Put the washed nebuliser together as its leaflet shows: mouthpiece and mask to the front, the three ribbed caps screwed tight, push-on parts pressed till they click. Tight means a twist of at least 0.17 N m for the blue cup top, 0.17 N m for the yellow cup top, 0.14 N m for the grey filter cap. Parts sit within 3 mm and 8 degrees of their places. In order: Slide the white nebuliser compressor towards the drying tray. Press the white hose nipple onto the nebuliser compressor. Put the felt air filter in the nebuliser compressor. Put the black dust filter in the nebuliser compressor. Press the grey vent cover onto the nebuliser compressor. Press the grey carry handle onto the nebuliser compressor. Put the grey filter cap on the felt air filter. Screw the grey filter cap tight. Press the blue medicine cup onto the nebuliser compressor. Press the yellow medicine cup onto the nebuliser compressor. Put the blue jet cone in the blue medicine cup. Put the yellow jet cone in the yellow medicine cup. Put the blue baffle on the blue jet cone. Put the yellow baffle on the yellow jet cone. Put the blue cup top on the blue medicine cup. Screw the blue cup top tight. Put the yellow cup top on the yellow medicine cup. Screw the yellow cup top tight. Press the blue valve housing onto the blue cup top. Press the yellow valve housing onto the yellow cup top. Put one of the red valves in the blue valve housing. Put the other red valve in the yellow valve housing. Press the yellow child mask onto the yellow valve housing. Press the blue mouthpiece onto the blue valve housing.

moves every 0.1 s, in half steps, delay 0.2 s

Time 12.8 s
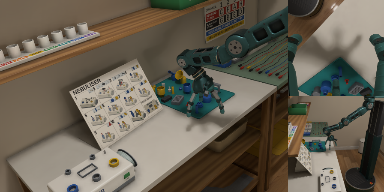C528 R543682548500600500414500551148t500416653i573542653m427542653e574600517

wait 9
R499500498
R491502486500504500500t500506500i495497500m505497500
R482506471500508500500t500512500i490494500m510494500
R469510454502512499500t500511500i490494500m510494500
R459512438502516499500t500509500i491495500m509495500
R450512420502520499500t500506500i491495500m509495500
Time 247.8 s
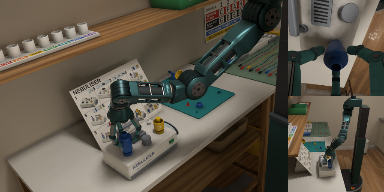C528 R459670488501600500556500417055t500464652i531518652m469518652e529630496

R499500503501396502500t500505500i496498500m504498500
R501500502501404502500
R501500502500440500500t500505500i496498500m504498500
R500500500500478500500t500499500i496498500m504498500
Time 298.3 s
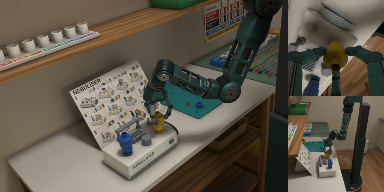C528 R491670519500600499560500420046t500468652i527515652m474515652e560643514

R500500500500506500500t500498500i502501500m499501500
R500500500500452500500t500497500i502501500m498501500
R501500502500416500500t500496500i503502500m497502500
R501500502500402500500t500498500
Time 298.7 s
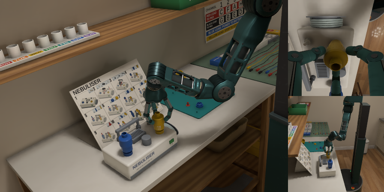C528 R491670519500600500525500403050t500466652i529516653m472516653e554641512

R500500500500400500500t500505500i496498500m504498500
R500500500500400500500t500505500
R500500500498412501500t500505500
R500500500499450503500t500501500i499500500
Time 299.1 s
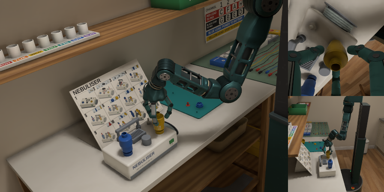C528 R491670519501600500585499447051t500466653i529517653m471517653e564645516

Rt500504499i495497498m505497498
R500500500500498500500t500507497i490494496m510494496
R500500500500512500500t500511496i486492494m514492494
R500500500500548500500t500510497
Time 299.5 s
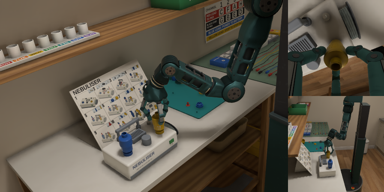C528 R491670519500600500597500475048t500467653i528516653m473516653e566646518

R500498500500582500500m513493495
R500498500500598500500
R500498500500600500500
R500498500500600500500
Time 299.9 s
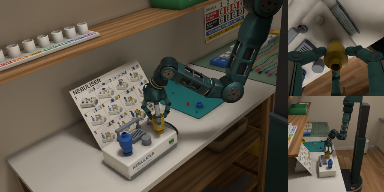C528 R491671519500600500579500439045t500468652i527516652m474515652e562644515

R501498502500588500500
R501498502500552500500
R501498502502520499500
hold
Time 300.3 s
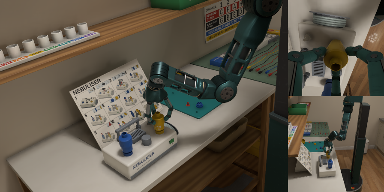C528 R491671519499600500527500404045t500468652i527515652m474515652e555641512

Ri489493496
Rt500507498i493496498m508495497
Rt500502500i498499500m502499500
R501496502t500499500i501500500m499500500
Rt500498500i501501500m499501500
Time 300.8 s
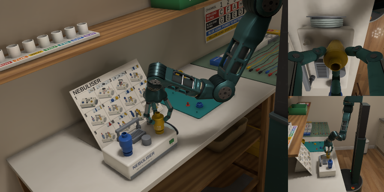C528 R491670519500600501524501403046t500468652i527515652m473515652e554641512

Ri502501499m499501499
Rt500497500m499501500
R500500500t500497500i503501500m498501500
hold
R500498500497498499500m498501500
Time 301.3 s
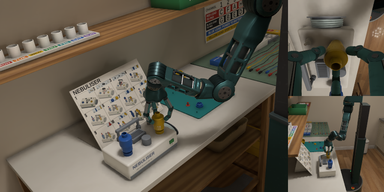C528 R491670519500600501523501403052t500465653i529517652m471517652e554641512

R500490500499494498500i502501500m498501500
R500480500500486500500
R502468499500478500500
R504460507499478503500
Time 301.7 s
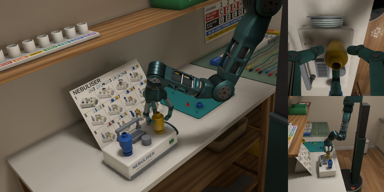C528 R491669519500600500525500403056t500463653i531518652m469518653e554640512

R510454531502488511500
R520460560505500516500t500504500i498499501m504498500
R537484583503516512500t500505500i497498501
R550510594500528504500t500505500i496498500m504497500
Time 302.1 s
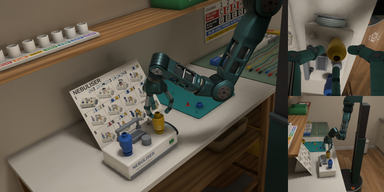C528 R492661521497600500537501407057t500463653i532518652m468518653e554641513

R556528592500536496500t500505500i495497500m504497500
R557534587498538492500t500501500i498499500m501499500
R559538581497538490500t500505498i494497498m506497498
R561540580497538490500t500502500i498499500m502499500
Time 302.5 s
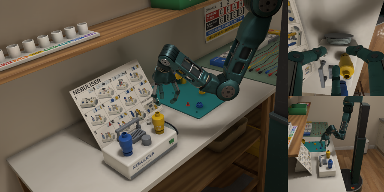C528 R501661540493600502520504402047t500469653i528516652m473516653e562644520

R563542581499538494500t500504499i496497499m504498499
R565542584500538496500t500498501i501501501m499501501
R567542583501538497500t500499501i500500501
R566540582502538499500m499501501
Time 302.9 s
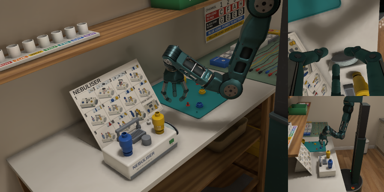C528 R516671559499600500489500401038t500473652i524514652m476514652e570647526

R568542581503538501500
R565542580503538501500
R564542574502538499500
R557540566502536499500
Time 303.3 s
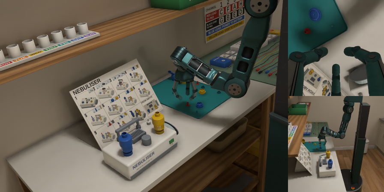C528 R530680577499600500462500408041t500471653i525514653m475514653e577648529

R548542555500532500500
R538544543500526500500
R523540526499516498500
R512532512
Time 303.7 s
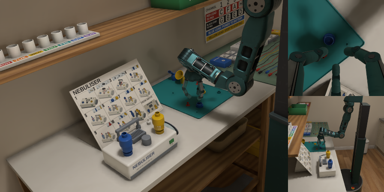C528 R542689590499600500440499420040t500471653i524514653m475514653e579648533

R504518502502502499500
hold
hold
R500508500
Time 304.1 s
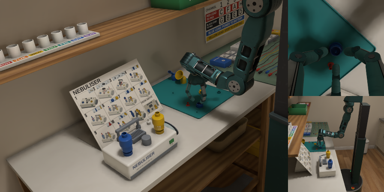C528 R544695592500600500436500423040t500471653i524514653m475514653e579648533

R501518502
R500524500
R500524500t500504500i497498500m503498500
R500520500t500506500i495497500m505497500
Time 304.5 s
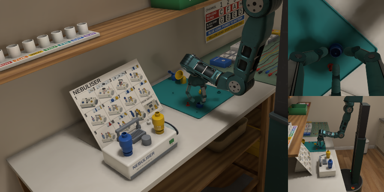C528 R544697592500600500436500423040t500471653i524514653m475514653e579648532

R500514500t500506500i495497500
Rt500506500i495497500m505497500
Rt500506500i495497500m505497500
Rt500506500i495497500m505497500
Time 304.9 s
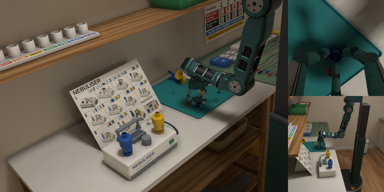C528 R544701592500600500436500423031t500477653i521512653m479512653e579648532

Rt500502499i497498499m502499499
Rt500505497i493496496m506497497
Rt500508496i489494494m510494495
R500498500t500512494i485491492m515492492
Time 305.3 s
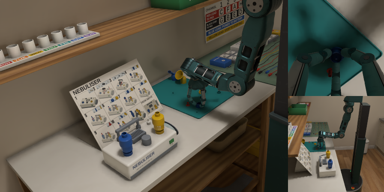C528 R544701592500600500436500423025t500480654i518511654m481511653e579648532

R500484500t500517492i479488488m521488488
R497468499t500518491i478487486m522487486
R487452489500494500500
R472442477500486500500m523487486
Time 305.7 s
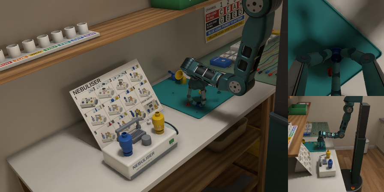C528 R544699592500600500436500423023t500481652i517510653m482510653e579648532

R453442458502478499500t500512495i484491491m517490491
R438446444502472499500t500513494i481490489m519489489
R429452433500466500500t500515493i479488488m521488488
R427458430500464500500t500517492i477487486m523487486
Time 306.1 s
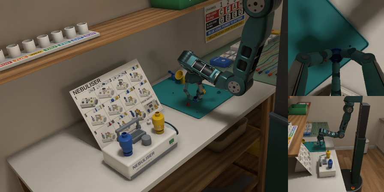C528 R537687586500600501445501416023t500481652i517510653m482510653e576648531

R426460428500464500500
R425462426501464502500i477488486
R425462426501466502500
R426464425498466501500
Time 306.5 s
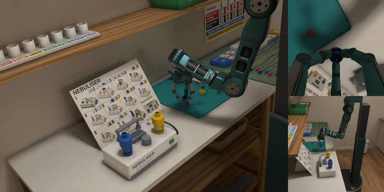C528 R523679573501600502466502406023t500482652i517510653m482510653e572647529

R428464424498468501500t500514494i480489489m520489489
R430466423498468501500t500511495i483491491m517491491
R431466421500468500500i483491491
R431468418500470500500t500512494i482491490m518490490
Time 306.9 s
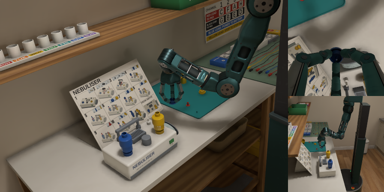C528 R507671557499600503490503401023t500482652i517510653m482510653e563645526

R433470417498470501500i482491491
R433470417498470501500i482491491m518490490
R435470416499472498500t500512495i482491490
R436472415499472498500
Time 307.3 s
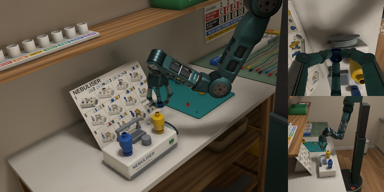C528 R491664538499600502515503401023t500481652i517510653m482510653e550639518

R438472414499472498500
R438472414499474498500t500513494i481490489m519490489
R440472410497474499500i481491489m519490489
R442474409497472499500t500514494i480490489m520489488
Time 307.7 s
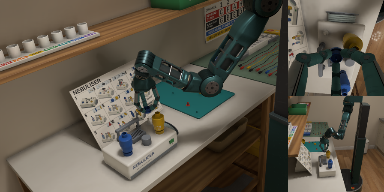C528 R478658519501600502535502407023t500481652i517510653m482510653e539631510

R445474409497472499500t500515493i479489488m521488487
R449478412498474501500t500516493i478489487m522488486
R457488421497476502500t500516492i477488486m524487485
R465500435497478502500i477488486m524487485
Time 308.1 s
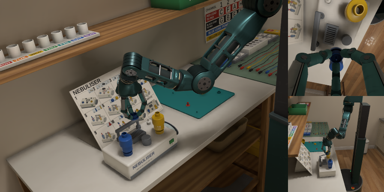C528 R465652500502600501553500415023t500481652i517510653m482510653e531621500

R478516457497486502500i477488486m524487485
R488524477499494503500i477488486m524487485
R496518493499498503500t500513494i480490489m521489488
Rt500511496i483492491m517491491
